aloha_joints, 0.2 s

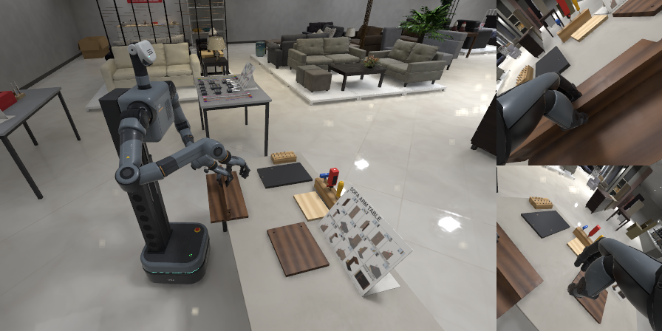R joints 6 63 -15 126 58 -61 9, 524 -252 1066, 3 2 -100, 84 54 4, 37, tips 17 18 124, 26 71 125, 6 72 125, -15 73 121. L joints 4 23 -65 93 -24 -65 90, 408 26 789, 1 -8 -100, -98 -18 1, 16, tips 16 -29 124, 25 -61 125, 6 -61 124, -14 -60 120. Torso joints 799. Base. Camera 632 -1260 1799, -4 83 -56, 100 4 -1
[0.077, 0.403, -1.140, 1.622, -0.427, -1.126, 1.577, 0.16, 0.016, -0.029, 0.124, 0.025, -0.061, 0.125, 0.006, -0.061, 0.124, -0.014, -0.060, 0.120, 0.109, 1.099, -0.255, 2.193, 1.008, -1.057, 0.152, 0.38, 0.017, 0.018, 0.124, 0.026, 0.071, 0.125, 0.006, 0.072, 0.125, -0.015, 0.073, 0.121, 0.799, 0.000, 0.000, 0.000]

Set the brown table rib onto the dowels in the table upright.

[0.077, 0.405, -1.138, 1.629, -0.425, -1.129, 1.573, 0.23, 0.016, -0.024, 0.123, 0.025, -0.068, 0.125, 0.006, -0.068, 0.124, -0.014, -0.067, 0.120, 0.104, 0.998, -0.392, 2.178, 0.802, -1.004, 0.229, 0.20, 0.017, 0.028, 0.124, 0.025, 0.063, 0.125, 0.006, 0.063, 0.125, -0.014, 0.062, 0.121, 0.799, 0.000, 0.000, 0.000]
